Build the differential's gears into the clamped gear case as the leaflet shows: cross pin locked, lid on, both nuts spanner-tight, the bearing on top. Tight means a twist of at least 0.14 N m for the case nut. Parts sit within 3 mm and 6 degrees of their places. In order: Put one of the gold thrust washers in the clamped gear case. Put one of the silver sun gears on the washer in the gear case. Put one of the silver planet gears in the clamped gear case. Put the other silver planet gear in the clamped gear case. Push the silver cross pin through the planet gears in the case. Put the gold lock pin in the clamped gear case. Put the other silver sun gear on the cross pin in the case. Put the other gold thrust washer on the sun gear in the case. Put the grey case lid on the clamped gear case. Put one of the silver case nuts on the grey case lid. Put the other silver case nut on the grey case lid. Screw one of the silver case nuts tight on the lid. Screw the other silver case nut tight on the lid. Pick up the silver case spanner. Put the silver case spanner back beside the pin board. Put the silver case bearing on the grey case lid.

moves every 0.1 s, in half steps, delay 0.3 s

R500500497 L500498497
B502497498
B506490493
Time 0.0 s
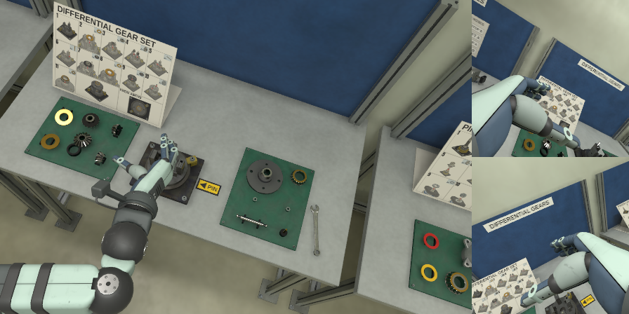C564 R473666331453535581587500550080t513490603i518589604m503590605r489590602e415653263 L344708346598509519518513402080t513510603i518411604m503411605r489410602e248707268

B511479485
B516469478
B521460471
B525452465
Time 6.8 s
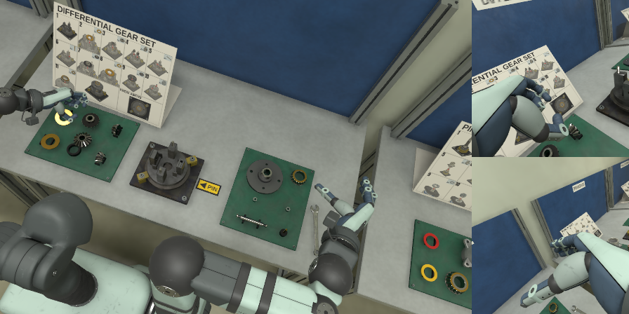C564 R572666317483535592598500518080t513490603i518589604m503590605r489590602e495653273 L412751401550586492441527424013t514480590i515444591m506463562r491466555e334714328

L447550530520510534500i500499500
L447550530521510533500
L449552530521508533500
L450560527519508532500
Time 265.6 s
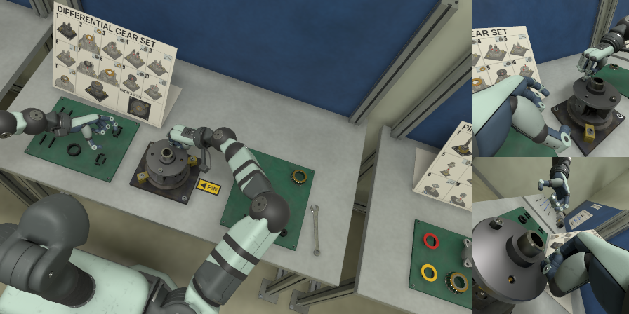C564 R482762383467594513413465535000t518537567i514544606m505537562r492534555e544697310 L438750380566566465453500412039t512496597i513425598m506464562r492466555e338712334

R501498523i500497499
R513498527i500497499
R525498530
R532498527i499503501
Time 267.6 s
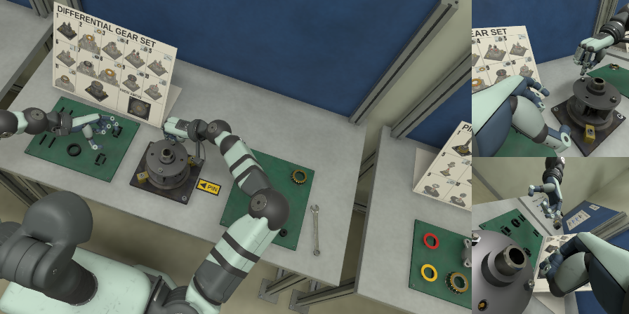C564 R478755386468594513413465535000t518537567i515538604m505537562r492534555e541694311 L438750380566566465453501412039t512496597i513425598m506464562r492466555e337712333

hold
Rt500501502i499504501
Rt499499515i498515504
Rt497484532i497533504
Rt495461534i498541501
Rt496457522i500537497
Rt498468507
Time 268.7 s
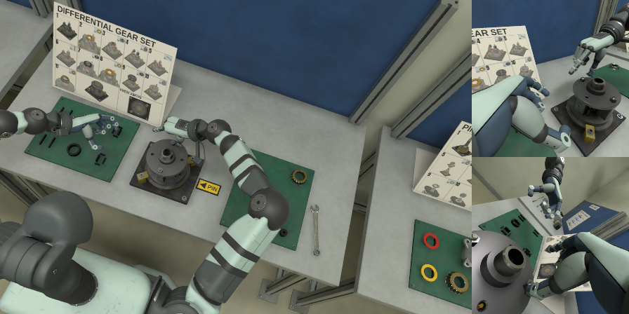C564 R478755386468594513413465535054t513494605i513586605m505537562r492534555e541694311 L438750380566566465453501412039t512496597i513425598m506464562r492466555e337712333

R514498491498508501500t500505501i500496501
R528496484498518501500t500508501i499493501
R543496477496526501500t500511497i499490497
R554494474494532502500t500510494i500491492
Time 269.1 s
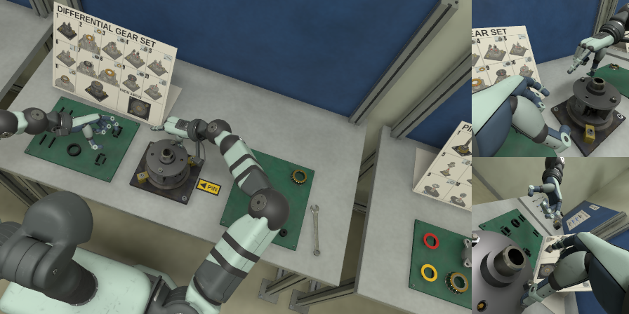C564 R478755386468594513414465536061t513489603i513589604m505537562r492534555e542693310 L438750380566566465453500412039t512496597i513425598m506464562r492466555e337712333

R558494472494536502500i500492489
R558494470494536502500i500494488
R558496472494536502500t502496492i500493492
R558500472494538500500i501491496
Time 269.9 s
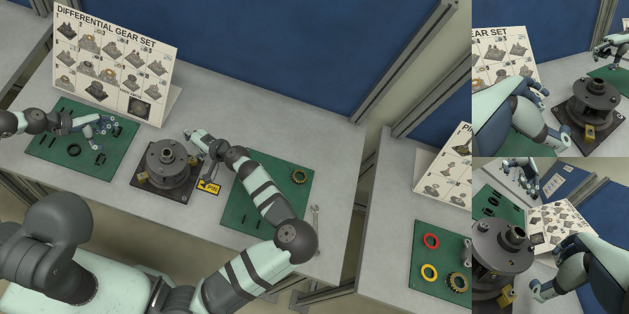C564 R501754377474594520442468575031t513507597i513565591m505537562r492534555e555687288 L438750380566566465453501412039t512496597i513425598m506464562r492466555e337712333

R560514472494538500500t501511499i500497500
R558514472492538503500t500504500
R558514470492536503500
R556514473494536500500t500501500
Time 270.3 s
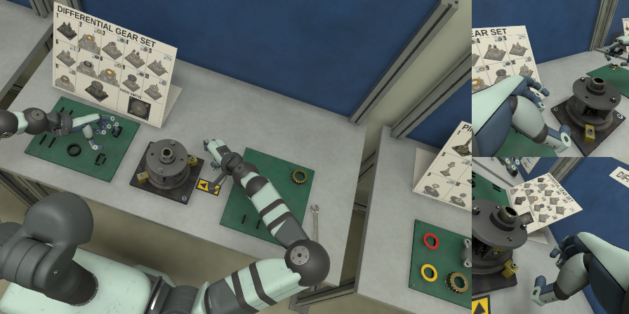C564 R513756371478595522464471589020t514515591i514559591m505537562r492534555e559688278 L438750380566567465453500412039t512496597i513425598m506464562r492466555e337713333

R556514473494538500500
R556514473494538500500t500502499i500496499
R558514472492536501500t500501500i500499500
R558514472492536503500t500501500i500501500
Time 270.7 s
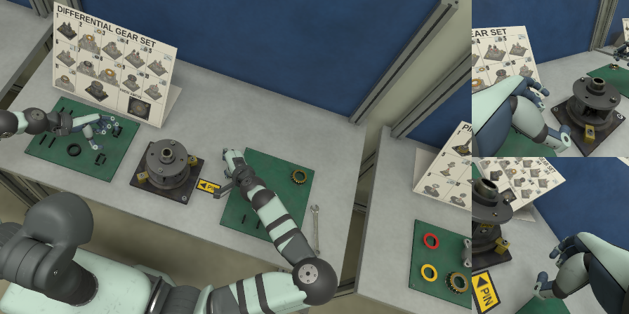C564 R528760365484596523494476597015t514519591i514558591m505537562r492534555e562689271 L438750380566567465453501412039t512496597i513425598m506464562r492466555e337712333

R558514472494538502500
R558514472494538500500i500501500
R556514473494536500500
R556514473494536500500
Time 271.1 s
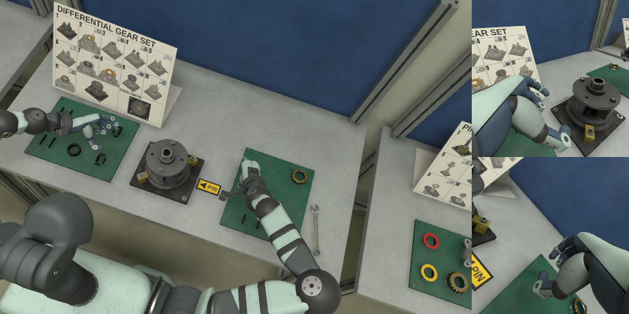C564 R539763360488597522518480596014t514520590i514557591m505537562r492534555e563689266 L438750380566567465453500412039t512496597i513425598m506464562r492466555e337712333

R558514472492538501500e499498503
R557514475492538501500
R556516473494538502500
R558514472494538502500
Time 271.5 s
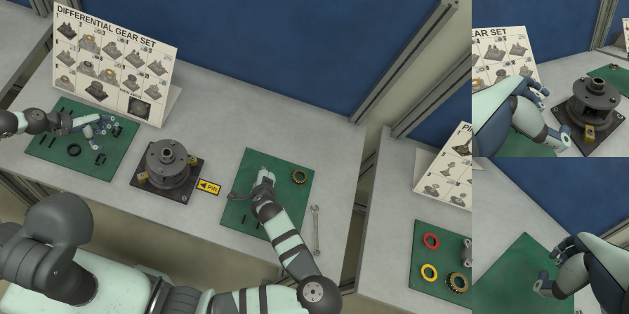C564 R551766355493598520544485589014t514521590i514558591m505537562r492534555e562688264 L438750380566567465453500412039t512496597i513425598m506464562r492466555e337712333

R558512472494538500500
R558514472492536501500
R558514472492536501500
R556514473492538501500
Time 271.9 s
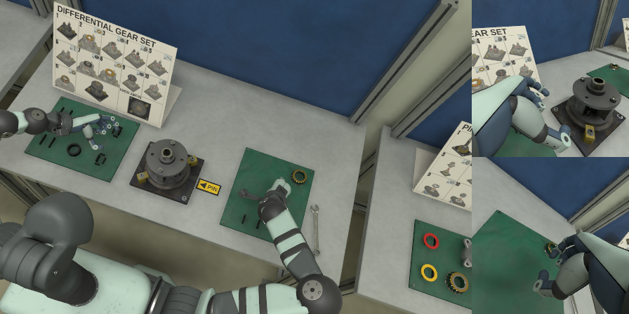C564 R566769349497599516569490571014t514521590i514558591m505537562r492534555e562687266 L438750380566567465453500412039t512496597i513425598m506464562r492466555e337712333

R556514473494538500500
R558514472494538500500
R558514472494536502500
R559514474494536502500
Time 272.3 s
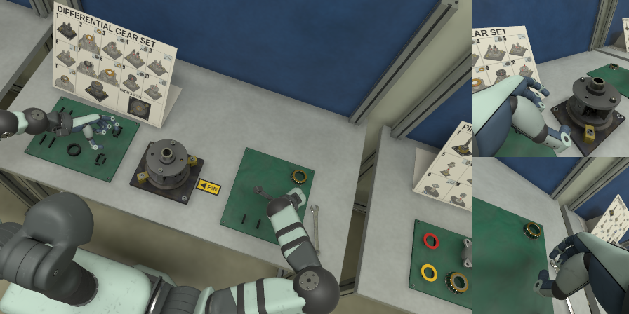C564 R577772344499599512585494553014t514521590i514558591m505537562r492534555e560686270 L438750380566567465453500412039t512496597i513425598m506464562r492466555e337712333

R559514474494538500500
R556516473492538501500
R554528474492536501500e506528536
R553542476494534500500e508538537
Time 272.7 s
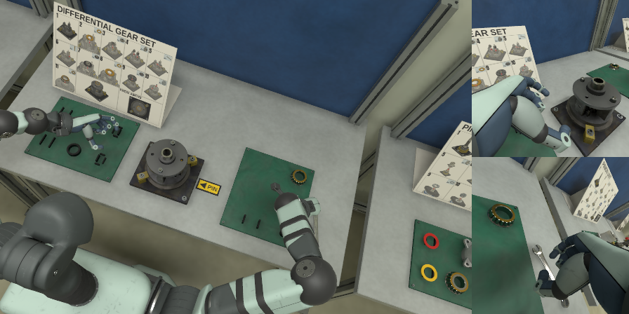C564 R591776338501600507597497525014t514521590i514558591m505537562r492534555e560687276 L438750380566567465453501412039t512496597i513425598m506464562r492466555e337712333

R544552479496526501500e506538538
R527546487498516501500
R512526492
R503508495499504498500
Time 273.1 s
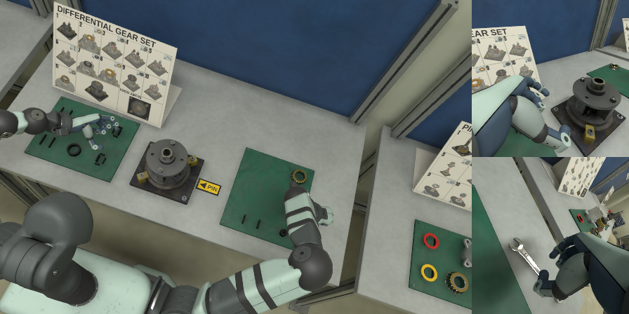C564 R602785334500600502600499501014t514521590i514558591m505537562r492534555e561694283 L438750380566567465453500412039t512496597i513425598m506464562r492466555e337712333

hold
hold
hold
hold
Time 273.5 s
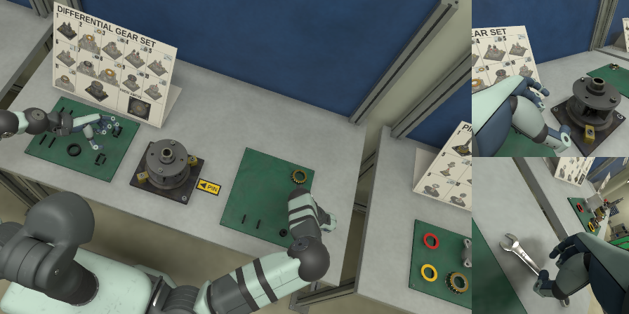C564 R604788333501600501600499497014t514521590i514558591m505537562r492534555e561696286 L438750380566567465453500412039t512496597i513425598m506464562r492466555e337712333

R498498501
R497498503
hold
hold
hold
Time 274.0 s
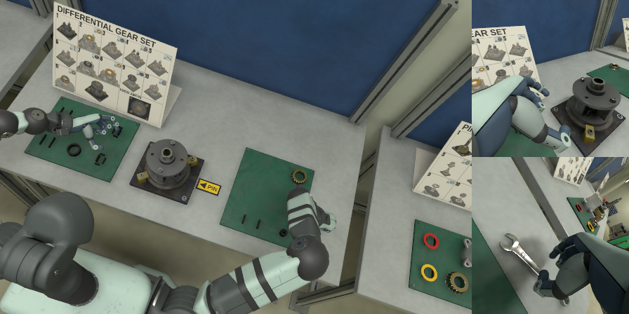C564 R603788333501600501600499497014t514521590i514558591m505537562r492534555e561696286 L438750380566567465453500412039t512496597i513425598m506464562r492466555e337712333

R501512496
R501524496501502502500
R499528496
R499524498
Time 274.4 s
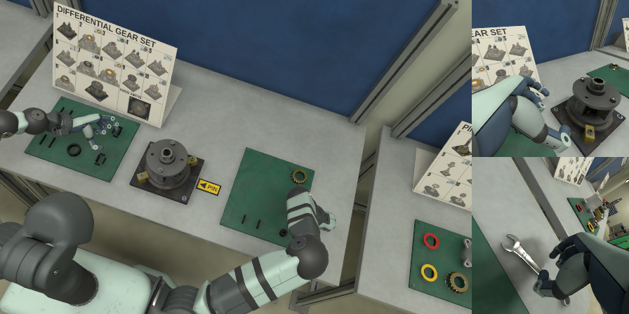C564 R603789333501600501600499497014t514521590i514558591m505537562r492534555e561697286 L438750380566567465453501412039t512496597i513425598m506464562r492466555e337712333

R499522498
R497522499
hold
hold
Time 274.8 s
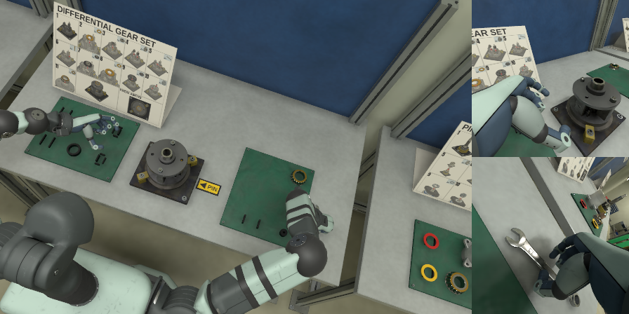C564 R603796333500600501600500496014t514521590i514558591m505537562r492534555e562700288 L438750380566567465453500412039t512496597i513425598m506464562r492466555e337712333

R499500498
hold
Rt501502500i500499501
Rt501505500i501496501
Ri500496501
Ri500495500
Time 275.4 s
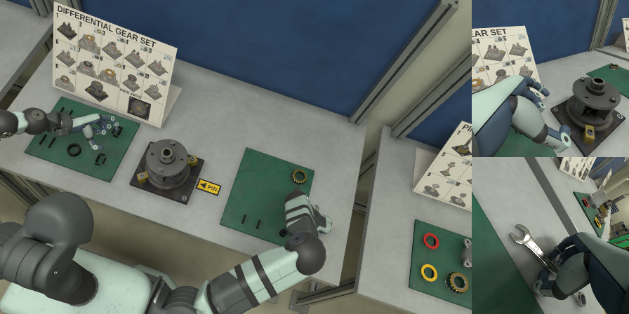C564 R603797333500600501600500496013t514521590i514557591m505537562r492534555e562701289 L438750380566567465453501412039t512496597i513425598m506464562r492466555e337712333

Rt500502500i500495500
Ri501495500
Rt500502500i501495500
Rt500502500i500501500
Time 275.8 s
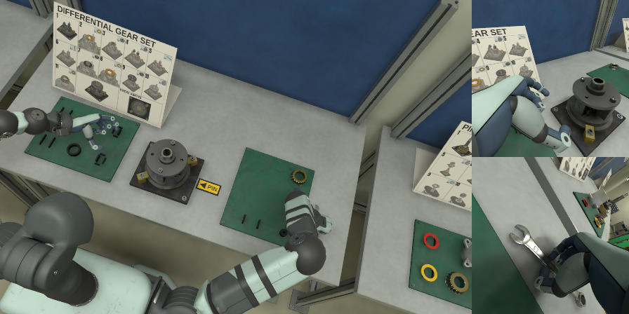C564 R603797333500600501600500496005t515526590i515551591m505537562r492534555e562701289 L438750380566567465453500412039t512496597i513425598m506464562r492466555e337712333

Rt500501499i500499499
Rt500504497i500495497m500500498r500500498
Rt501508496i502491496m500500497
Rt501508496i502491496r500500498
Rt501509496i502491496m500500497r500500498
Rt500506498i500494497r500500498
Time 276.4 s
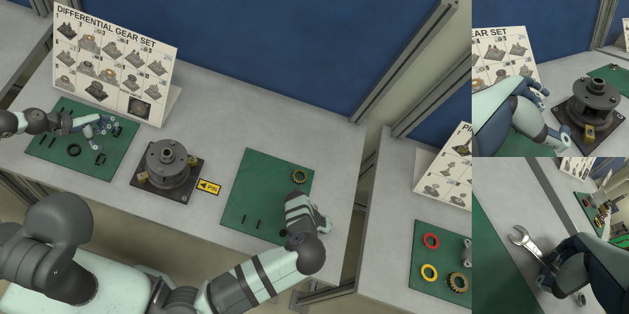C564 R603797333500600501600500496002t515527589i515549590m505537560r492534554e562701289 L438750380566567465453500412039t512496597i513425598m506464562r492466555e337712333

R499500498t500502500i499497499m500500497r500500498
Rr500500498
hold
R499500496m500500501
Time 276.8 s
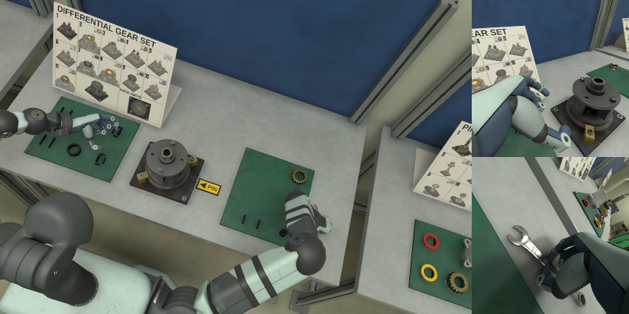C564 R603797333500600501600500496002t515528589i515549591m505537557r492534552e562701289 L438750380566567465453501412039t512496597i513425598m506464562r492466555e337712333

R499494496r500500501
R499486498
R499480498t501504499i501496499m500500501
R499478498t501505498i501495498
R496470499499498498500
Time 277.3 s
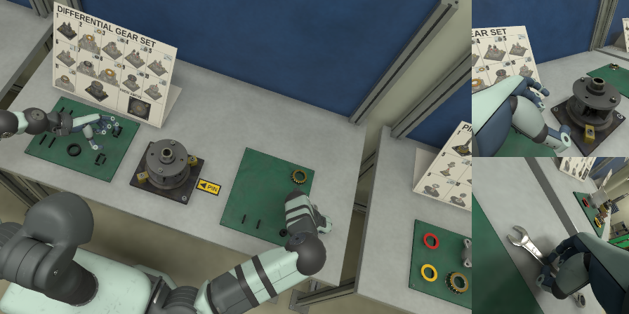C564 R603796333500600501600500496003t515527590i515549591m505537557r492534551e562700288 L438750380566567465453500412039t512496597i513425598m506464562r492466555e337712333

R492460503500496500500t500507497i501494497m500500499r500501499
R489440506500494500500
R484424509500490500500t500508496i501492496m500500498r500501498
R468418519500480500500
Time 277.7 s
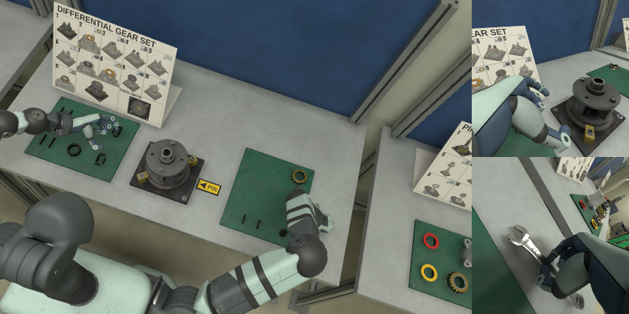C564 R603790334500600501600500498002t515527591i516548591m505537557r492534551e561696287 L438750380566567465453500412039t512496597i513425598m506464562r492466555e337712333

R454422528500472500500t501510496i502491496m500501498r500500498
R444440535500468500500e486468484
R439462539500464500500t501511495i502490495
R437478540500462500500
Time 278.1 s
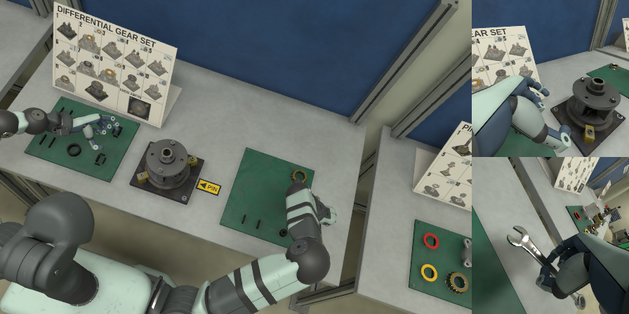C564 R598776337500600501600499508002t515527591i515548591m505537556r492535549e558687281 L438750380566567465453500412039t512496597i513425598m506464562r492466555e337712333

R439482539500462500500t501511494i501490493m500500498r500501499
R437484540500462500500
R435482540502460499500
R437482540502462499500t501510495i501492496r500500499
